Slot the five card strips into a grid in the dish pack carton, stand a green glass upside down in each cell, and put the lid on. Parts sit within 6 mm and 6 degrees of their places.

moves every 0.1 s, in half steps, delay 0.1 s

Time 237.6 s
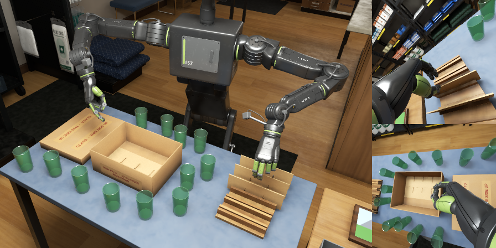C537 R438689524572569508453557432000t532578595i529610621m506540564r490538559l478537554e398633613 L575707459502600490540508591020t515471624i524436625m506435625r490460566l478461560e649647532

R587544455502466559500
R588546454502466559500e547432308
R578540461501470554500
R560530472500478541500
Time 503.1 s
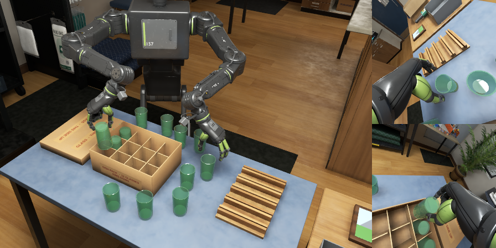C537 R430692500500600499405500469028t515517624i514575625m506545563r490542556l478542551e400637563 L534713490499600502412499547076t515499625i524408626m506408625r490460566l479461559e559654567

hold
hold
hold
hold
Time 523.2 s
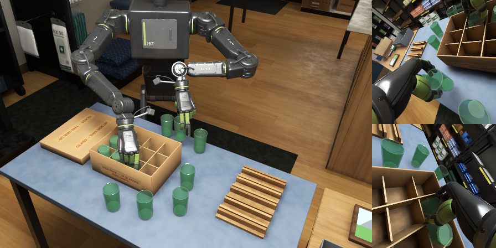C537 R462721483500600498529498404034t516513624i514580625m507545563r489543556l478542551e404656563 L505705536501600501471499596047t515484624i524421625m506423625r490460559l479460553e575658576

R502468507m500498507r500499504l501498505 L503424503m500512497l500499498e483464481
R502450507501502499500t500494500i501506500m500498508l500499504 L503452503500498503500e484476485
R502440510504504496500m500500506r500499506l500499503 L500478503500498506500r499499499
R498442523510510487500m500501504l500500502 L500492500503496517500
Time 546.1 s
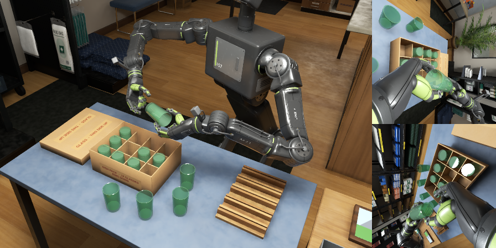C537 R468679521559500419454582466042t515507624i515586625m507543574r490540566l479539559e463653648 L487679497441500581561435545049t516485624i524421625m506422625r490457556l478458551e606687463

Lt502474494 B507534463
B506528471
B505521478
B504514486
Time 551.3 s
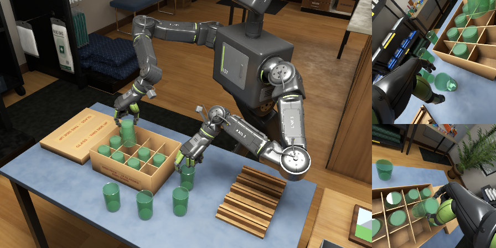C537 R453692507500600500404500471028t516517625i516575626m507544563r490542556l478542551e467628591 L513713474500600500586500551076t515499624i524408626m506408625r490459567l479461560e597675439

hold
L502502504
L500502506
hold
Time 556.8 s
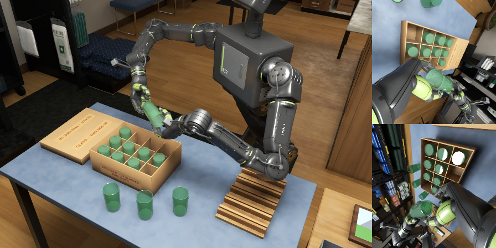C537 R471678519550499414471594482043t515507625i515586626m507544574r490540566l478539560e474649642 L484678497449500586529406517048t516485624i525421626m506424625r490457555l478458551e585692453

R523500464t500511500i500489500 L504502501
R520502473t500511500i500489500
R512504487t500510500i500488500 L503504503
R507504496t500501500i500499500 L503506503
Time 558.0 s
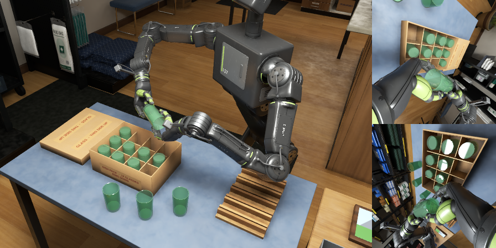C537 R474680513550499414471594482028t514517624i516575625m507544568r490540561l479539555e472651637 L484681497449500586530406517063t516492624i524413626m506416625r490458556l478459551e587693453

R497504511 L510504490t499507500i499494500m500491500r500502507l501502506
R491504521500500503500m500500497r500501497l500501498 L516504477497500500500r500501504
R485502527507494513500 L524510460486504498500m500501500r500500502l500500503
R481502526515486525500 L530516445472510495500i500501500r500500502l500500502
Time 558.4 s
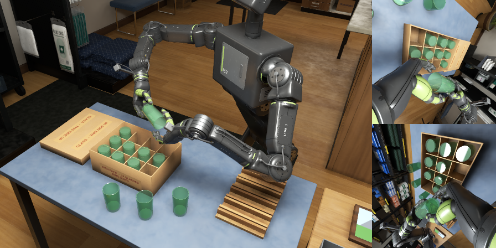C537 R471681517552503414467593484028t514517625i516575625m507544565r490541557l478540553e473650640 L486682492450504587529407521077t515499624i523407626m506407625r490460562l478460557e590691451

R482502516524478539500t504526494m500501498r500501499l500501498 L531520438457514493500r500500502
R486504509530474547500 L528528436447518489500
R489504503532472550500 L528530436443520487500r500500502l501500501
R489504503532472550500r500501499 L528530438442520489500r500500502
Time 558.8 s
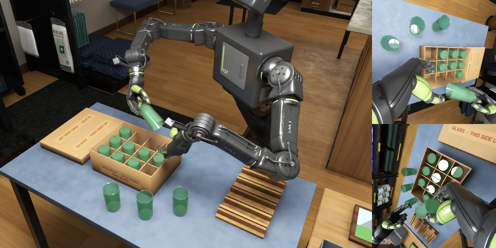C537 R468683520559534427444582492028t515517625i516575625m507545563r490542557l478541551e471646637 L492688480461535585527416547077t515499624i524408626m506408625r490460564l478460558e591684445

R490504505531470552500e476466433 L528530438442520489500
R490504505531470552500 L528530441442520489500l500501501
R492504503531472552500 L528530441442520489500
R494506503531472552500 L527532443442520489500
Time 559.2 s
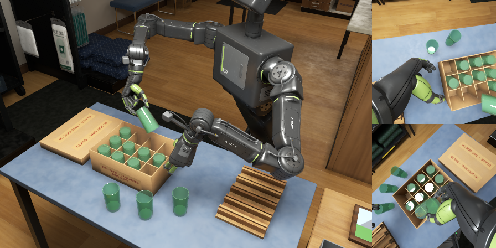C537 R464686522549575456415552493028t515517625i516575625m507545563r490542556l478541551e467636625 L499698463480576562532445577077t515499624i524408626m506408625r490460566l479461560e591674440

R497510503531472552500 L528534444442520489500
R499512501531472552500 L528534447442520489500
R504514498532472550500t504527493i502474493 L526538450442520489500
R511518497531472549500e497480422 L523540458445520489500
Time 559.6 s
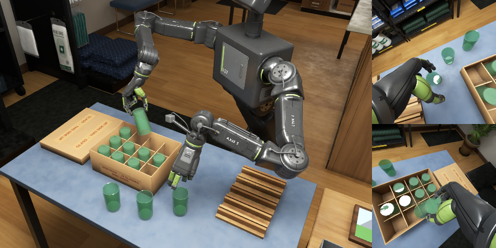C537 R461689523521597485403518482028t516517625i515575625m507545563r490542556l478541551e465630613 L504706449494597525542480589077t515499624i524408626m506408625r490460566l478461560e594671438

R511518497524478539500 L516538474456516491500
R507512498518484528500 L508532491469510495500
R504506501509492514500 L503520503483506498500
R504502504502498504500t500526493 L502508504
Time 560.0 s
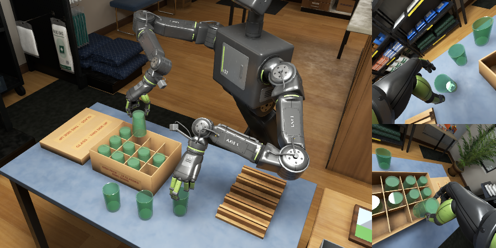C537 R462692522500600500404500471028t518517624i514575625m507545563r490542556l478541551e466627604 L507713444500600500549500587077t515499624i524408626m506408625r490460566l478461560e594672438

hold
hold
hold
hold
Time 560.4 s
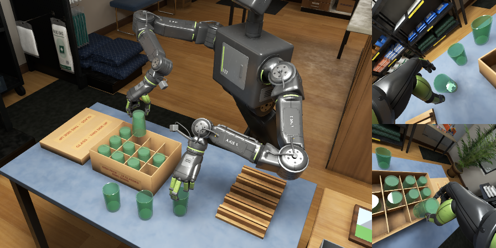C537 R462692522500600500404500471028t517517624i514575625m507545563r490542556l478541551e466627604 L506713444500600500549500587077t515499624i524408626m506408625r490460566l478461560e594672438

R503502503t499526494
R502502504
hold
hold
hold
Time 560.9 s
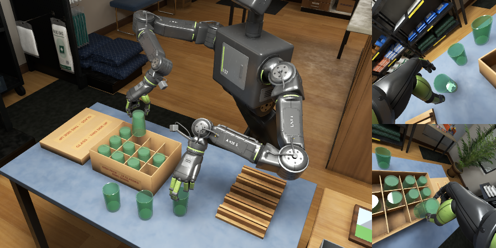C537 R462692523500600500404500471028t515517624i514575625m507545563r490542556l478541551e466627605 L506713444500600500549500587077t515499624i524408626m506408625r490460566l478461560e594672438

R501508499499500499500 L501514501
R500522497497500497500 L501528501t500494500i500505500m500506500
R500542497 L500542503t500488500i500511500m500512500
R500560500499500499500 L500548503t500488500m500512500
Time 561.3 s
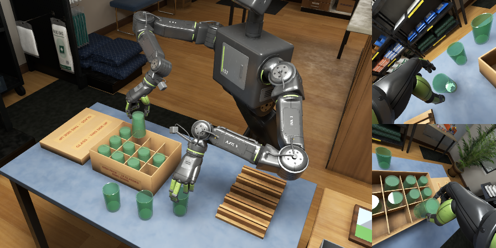C537 R461695522501600498404501471028t515517624i514575625m507545563r490542556l478541551e465630604 L506717444500600500549500587071t515496624i524411626m506411625r490460566l478461560e594674439

R501570501 L503540503t500489500i500510500m500512500e480514509
R503572503 L503526503t500503500i500511500m500510500
R504568504 L501512501t500496500i500502500m500501500r500500499l501499499
R504562504 Lt501484498i499504499m500502498r500500497l501499498
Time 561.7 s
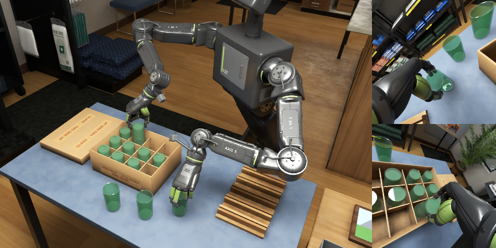C537 R461709521502600498404501471028t515517624i514575625m507545563r490542556l478541551e465637603 L506724444500600500549500587051t515488625i524421626m506424625r490460566l478461560e595676440

R503546503 Lt502471495i499505498m500506497l501500497
R503530503t501520496i504480496 Lt502476496i499508499r500500497l501500497
R503520503t500507499i501493499 L503498503t502475495i499516498m499514497r500500497
R503512503t500499500i499501500 L503488503i499517498m499515497r500500497l500500498
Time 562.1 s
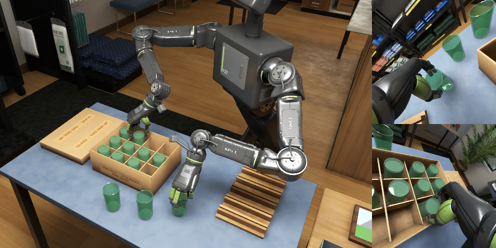C537 R461719521502600498404501471029t515516624i515575625m507545563r490542556l478541551e465643601 L506725444500600501549500587048t515484624i524419625m506423625r490460563l479461556e595676440

Rt501497500i499503500 L501458501r500500497l500500498
Rt501496500i499504500 L501428501m500513497r500500497l500500498
Ri500503500 L501406501
R504496504m500500501r500500501l500500501 L502396504t502474494r500499497l500499498
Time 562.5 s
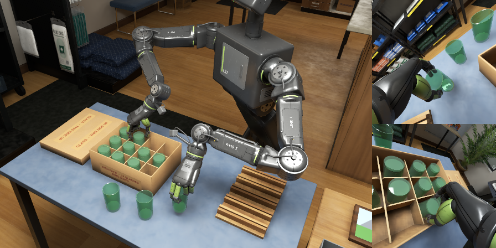C537 R461720521502600498404501471033t515513624i514578625m507545563r490542556l478541551e465644601 L506716444500600500549500587047t515485624i524421625m506424625r490460560l479461554e594673439

R504478504t500501500i501501500m500499505r500500503l500500503 L502402504e460466493
R504460504t500495500i501506500m500499506r500499504l500499503 L502422504e460470495
R503446503496502496500i501506500m500500506r500497504l501497504 L499452510506498500500r499499499l500499499
R503442506491506489500i501505500m500500506r500498505l501499503 L495478517514494502500
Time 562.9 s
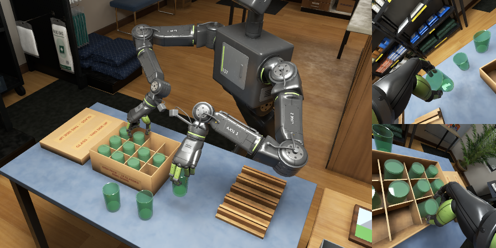C537 R461716521502600497404501471036t515511624i514581625m507544567r490542559l478541553e464641602 L506696444500600500549500587047t515485624i524421625m506425625r490459557l479460552e590666436

R502442510481512474500r500499505 L487484534531488508500
R503448514469518460500m500499503l500500502 L479482554548482510500r500498499l500499499
R505454518463520454500 L475480564558480511500
R503458520462522453500m500500501r500500502l500500502 L475480567561478511500
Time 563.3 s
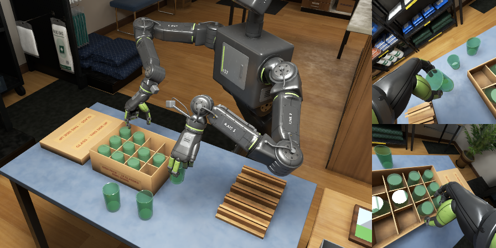C537 R462702522523595479404519479043t515507624i515586625m507544573r490540564l478539557e466637618 L502690454493596528541477588047t515485624i524421625m506424625r490457556l478458551e585668438

R505458518461522452500t500501500 L475482567563478512500
R506458517461522452500l501500502 L475484567561478514500e472532521
R507460515461522452500e515516548 L476484569561478514500
R509460514462522453500 L478484567561478514500
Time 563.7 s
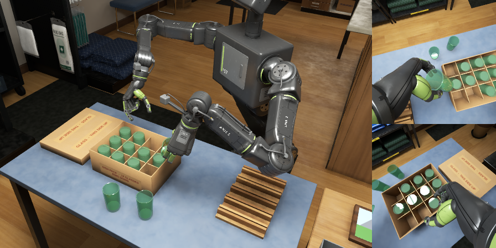C537 R464691525548570447413548485043t515507624i515586625m507544574r490540566l479539559e471640636 L495685470477571566531441574047t515485624i524421625m506424625r490457556l478458551e582676442

R509460514462522453500 L476484569563478512500
R512464514462520450500 L475486570561478511500
R514472505461520452500 L475488570560480513500
R518482495463522454500 L476492569558480514500
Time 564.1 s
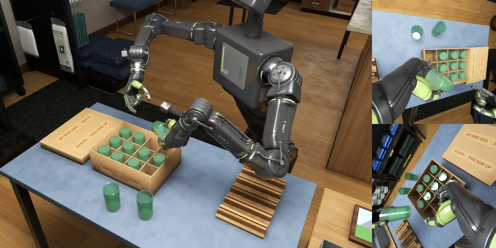C537 R466681526557531424433572480043t515507624i515586625m507544574r490540566l479539559e477645647 L489680486460532586527415544047t515485624i524421625m506424625r490457556l478458551e582687450

R519494488472518463500 L480496556548482510500
R518502484478512474500 L487500540534488508500
R512504487488506486500 L493502519518494504500
L500502506
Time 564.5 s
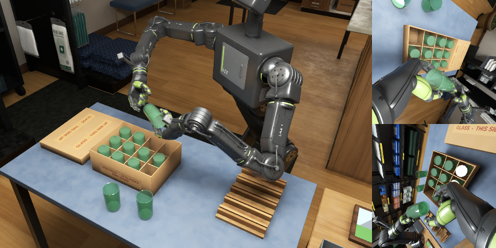C537 R468678523551500414450582471043t515507624i515586625m507544574r490540566l479539559e478649648 L484678497449501586529406518047t515485624i524421625m506424625r490457556l478458551e583696457

hold
hold
hold
hold
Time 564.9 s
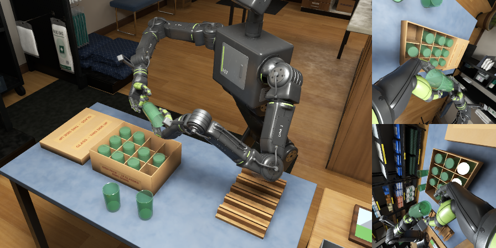C537 R468678523551500414451582471043t515507624i515586625m507544574r490540566l479539559e478649648 L484678497449500586529406517047t515485624i524421625m506424625r490457556l478458551e583696457

R506500500
R507500498
hold
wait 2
R510498487
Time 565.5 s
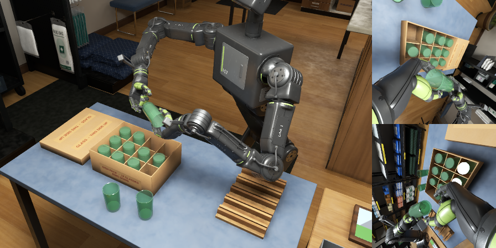C537 R469678523551500414451582471043t515507624i515586625m507544574r490540566l479539559e478649648 L484678497449500586529406517047t515485624i524421625m506424625r490457556l478458551e583696457

R515496476
R522496465
R526496461t500506500i500494500
R527500465t500512500i500488500 L503502500
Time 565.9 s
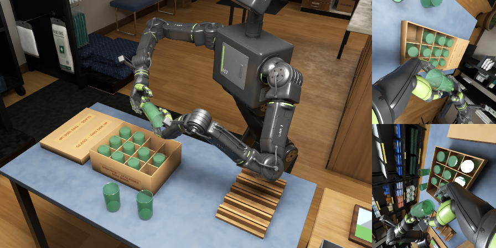C537 R471677517551500414451582471042t515507624i515586625m507544574r490540566l479539559e474648643 L484678497449500586529406517047t515485624i524421625m506424625r490457556l478458551e583696457

R523502475t500512500i500488500e479504455
R515504487t500510500e484502465 L504504501
R511504494t500501500i500496500 L504506501
R510506498t501509499i502486498m500500498r500501498l500500498 L503506506
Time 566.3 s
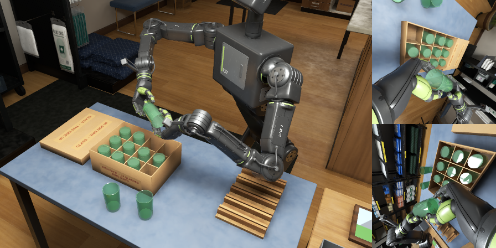C537 R474678513551500414451582471028t515517624i515578626m507544574r490540566l479539559e473647639 L484679497449500586529406517047t515485624i524421625m506425625r490457556l478458551e583697457

R510506498t502519496i503476495m500500497r500500497 L502506504t501480497i498511499m500509498
R510506498t502523495i503474494m500500497l501500497 L502508504t500493499i499504499m500503499
R510506498t502526494i503472493m500500497r500500497 L503508503t500501500i500499500m500499500
R510506498m500500497r500500497l501500498 L503506503t501503500i501497500m500497500
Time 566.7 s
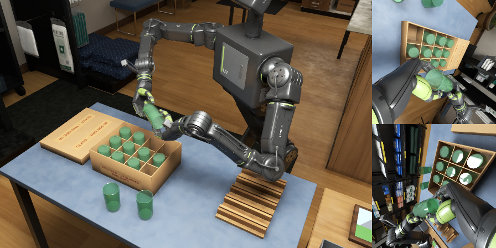C537 R474679513551500414451582471027t515518624i515576625m507544571r490540564l479539557e473648639 L484680497449500586529406517049t514486624i523421625m506424625r490457556l478458551e584697458

R510506498m500500497r500500497l500500498 L503506503t501504500i501495500m500495500
R508506500i503473493m500500497r500500497l500500498 L503506503t501514500i500485500m500483500r500502504l501502503
R504506504 L506506497i500489500m500485500r500501503l500501503
R495504517500498503500m500500497r500500497l500501498 L512506481497500500500t500508500m500490500r500502507l501502506
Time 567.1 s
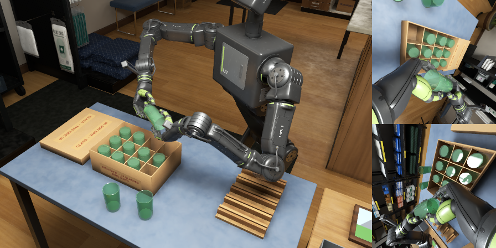C537 R474680513551500414451582471027t515518624i515575625m507544568r491540560l479539554e473648639 L484681497449500586529406517061t515492624i524414626m506417625r490457556l478458551e584698458

R489502526504498507500 L519508463492502500500t500501500m500498500r500500504l500501503
R495502520516492521500m500500497r499501498l500501498 L511514445474508495500r500501503l500500502
R506502508528484535500 L500522431456516491500r500500502l500500502
R513506495537480543500 L488528423445520489500r500500502
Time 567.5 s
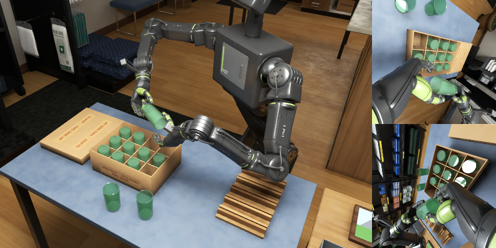C537 R472681517554509416445580474027t514518624i515575625m507544564r490540558l479540552e474647642 L486683489452509587529408525077t515499624i524407626m506407625r490459562l478460556e586694454

R517506488539478548500m500501499r500501499l500501499e467460427 L484532421440522487500r500500502
R518506487541476550500 L484532424437522488500r500500502l501500501
R521506490541476550500 L487532427435522488500l501500501
R524506489540478551500r500502499 L485534428435522488500r500501501
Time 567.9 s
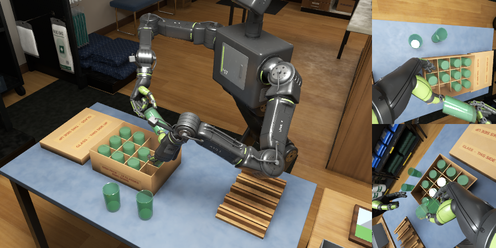C537 R474685516554556437421559484027t514518624i515575625m507545563r490541557l478541551e468636628 L482693470471556578529428563077t515499624i524407626m506407625r490459565l479460558e576679446

R522508488541478553500 L484534430436522489500l500501501
R519510488542478551500 L484536430436522489500
R518514490541476550500e500454387 L484538433435522488500
R515516493541476550500e508460387 L483540437436522489500
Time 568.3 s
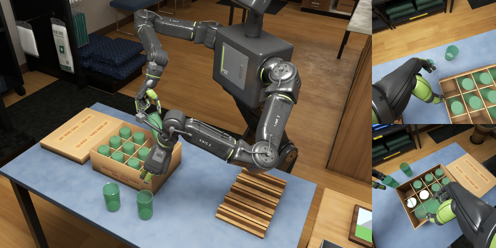C537 R476687515536586464407533484028t514518624i515575625m507545563r490543556l478542551e466628612 L479701454486585550535457583077t515499624i524407626m506407625r490460566l479461559e571673445

R513518495539478548500e514472392 L484542447437520490500
R511516497532482539500 L492542468449516493500
R510510498522488529500 L497538489463514495500
R507506501512494517500 L499524501480508498500
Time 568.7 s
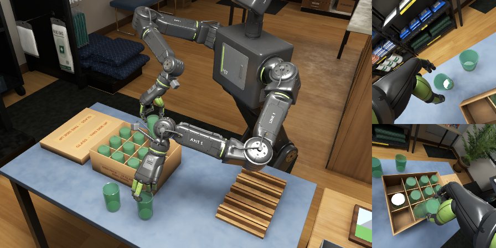C537 R477692514504600496404503472028t515517624i515575625m507545563r490543556l478542551e469618589 L476711439499600506547495588077t515499624i524407626m506407625r490460566l478461560e567671446

R503504503504498504500
L502502507
hold
L503500506500500500500
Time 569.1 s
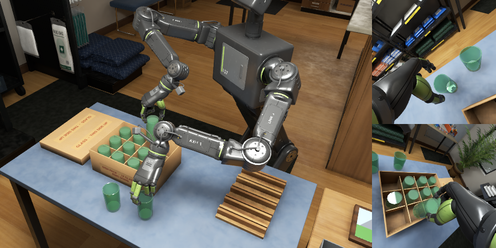C537 R477692514500600500404500471028t515517624i515575625m507545563r490543556l478542551e470618587 L475713439500600500549500587077t515499624i524407626m506407625r490460566l478461560e567672446

R506500503
R506504500 L503508503
R504514498 L503520503
R503532497 L503534503t500488500i499511500m500512500
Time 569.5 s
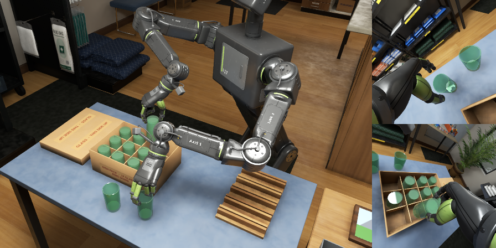C537 R477693514500600500404500471028t515517624i515575625m507545563r490543556l478542551e470618587 L475714439500600500549500587077t515499624i524407626m506407625r490460566l478461560e567672446

R503552497 L500544503
R503566500501500501500 L502544504t500489500i500511500m500512500
R504574501 L503532503t500502500i500511500m500512500
R504572504 L503518503t500498500i500501500m500501500
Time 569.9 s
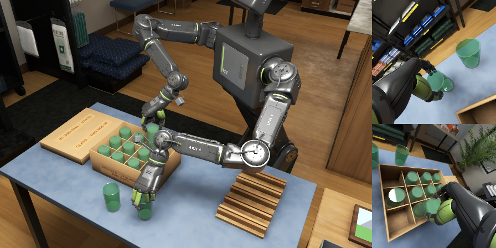C537 R477707513500600501404500471028t515517624i515575625m507545563r490543556l478542551e469627582 L475724439500600500549500587053t515489625i524420626m506422625r490460566l478461560e567676448

R504566504 Lt501487499i499504500m500502499r500499498l501499498
R503554503 Lt502474496i499505499m500504498r500500497
R503538503 Lt502476496i499511498m500509497l501500497
R503524503t501514498i501487498 L503498503t501475495i499517497m500515496r500500497l501500497
